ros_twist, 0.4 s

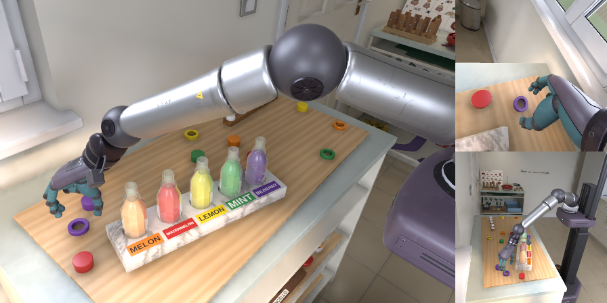R 650 441 910, -1 0 -100, 73 68 -1, 63, tips 15 8 124, 23 86 126, 6 86 125, -10 40 66, -22 39 59. Base. Camera 86 649 1491, 51 -62 -60, -73 -68 7

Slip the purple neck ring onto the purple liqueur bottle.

twist: {linear: {x: 0.003, y: 0.004, z: -0.030}, angular: {x: -0.01, y: 0.00, z: -0.01}}
gripper: {position: 0.064}
thumb: {thumb_x: 0.000, thumb_y: 0.000, thumb_z: 0.000}
index: {index_x: 0.000, index_y: 0.000, index_z: 0.000}
middle: {middle_x: 0.000, middle_y: 0.000, middle_z: 0.000}
ring: {ring_x: 0.000, ring_y: 0.000, ring_z: 0.000}
little: {little_x: 0.000, little_y: 0.000, little_z: 0.000}
cmd_vel: {linear: {x: 0.000, y: 0.000}, angular: {z: 0.000}}
